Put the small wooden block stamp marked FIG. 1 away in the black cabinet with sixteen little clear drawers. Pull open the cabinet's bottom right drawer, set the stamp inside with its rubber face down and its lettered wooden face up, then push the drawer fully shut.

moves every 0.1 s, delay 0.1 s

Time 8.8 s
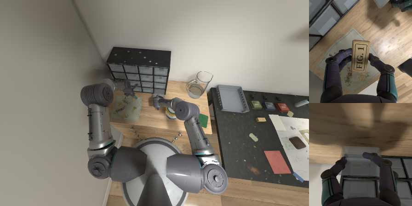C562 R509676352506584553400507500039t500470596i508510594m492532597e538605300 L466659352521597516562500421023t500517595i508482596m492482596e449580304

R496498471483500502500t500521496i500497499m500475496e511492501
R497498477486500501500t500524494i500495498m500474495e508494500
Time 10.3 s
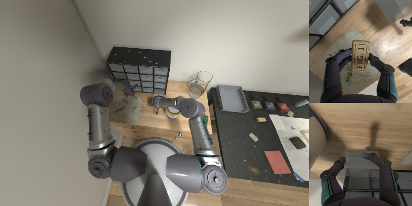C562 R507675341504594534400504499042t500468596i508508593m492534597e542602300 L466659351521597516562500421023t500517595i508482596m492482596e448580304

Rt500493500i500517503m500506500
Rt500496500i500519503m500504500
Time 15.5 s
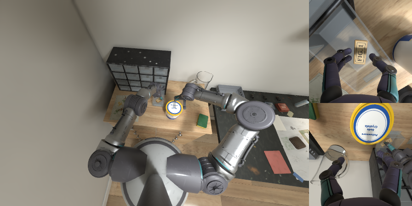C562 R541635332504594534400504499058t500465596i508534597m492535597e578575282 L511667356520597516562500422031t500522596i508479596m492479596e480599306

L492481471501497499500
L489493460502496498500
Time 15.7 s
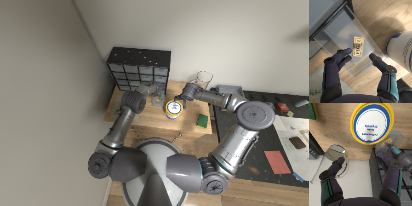C562 R541635332504594534400504499058t500465596i508534597m492535597e578575282 L509663351521596518564500423031t500522596i508479596m492479596e479588303

L487503454502495498500
L490513464502494497500
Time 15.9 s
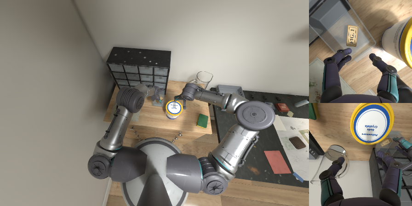C562 R541635332504594534400504499058t500465596i508534597m492535597e578575282 L506663341522595521567501426031t500522596i508479596m492479596e478580300

L495522481502493497500
L498519499502494498500
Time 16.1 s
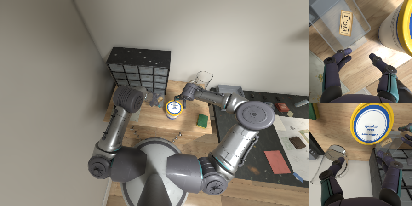C562 R541635332504594534400504499058t500465596i508534597m492535597e578575282 L505667337523594523571500429031t500522596i508479596m492479596e478581301

L500509513501497498500
L502503519504499496500
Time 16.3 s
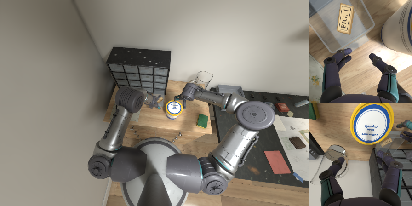C562 R541635332504594534400504499058t500465596i508534597m492535597e577575282 L505670339524594525573500431031t500522596i508479596m492479596e478584302

L502502520508499493500
L502502521511499490500
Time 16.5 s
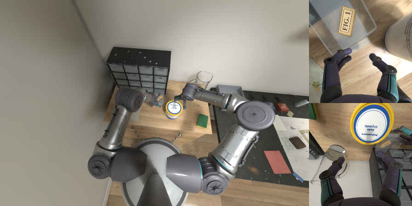C562 R541635332504594534400504499058t500465596i508534597m492535597e578575282 L506670344529591531573500432031t500522596i508480596m492479596e475586304

L502501523513499488500
L503501524513499488500
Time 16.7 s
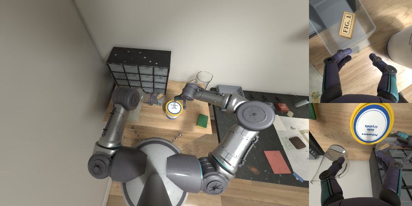C562 R541635332504594534400504499058t500465596i508534597m492535597e578575282 L507670349536585539574500432031t500522596i508480596m492479596e470589307

L503502524513499488500
L502502523513499488500
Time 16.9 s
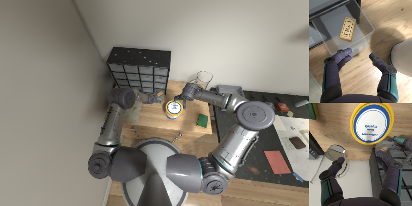C562 R541635332504594534400504499058t500465596i508534597m492535597e578575282 L508671354543577547574500433031t500522596i508480596m492479596e465594309

L502501521512499489500
L501501518509499493500
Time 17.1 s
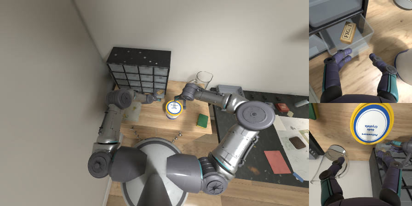C562 R541635332504594534400504499058t500465596i508534597m492535597e578575282 L508671359549568554575500433031t500522596i508480596m492479596e460600311

L501500515504499497500
L502500512501500498500
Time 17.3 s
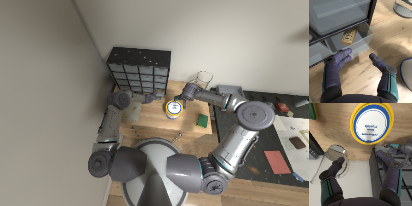C562 R541635332504594534400504499058t500465596i508534597m492535597e578575282 L508671362550565557575500434031t500522596i508480596m492479596e459602311

L502500511
L501500510500500500500
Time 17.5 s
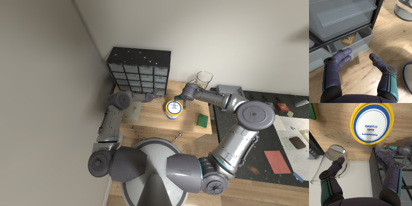C562 R541635332504594534400504499058t500465596i508534597m492535597e578575282 L509671365551564557575500434031t500522596i508480596m492479596e459606311

L501499509
L501500506
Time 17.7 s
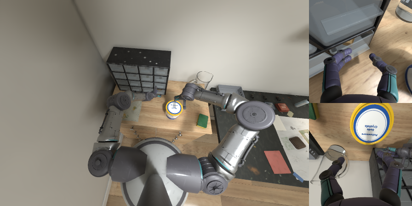C562 R541635332504594534400504499058t500465596i508534597m492535597e578575282 L509671367551564557575500434031t500522596i508479596m492479596e460607311

hold
hold
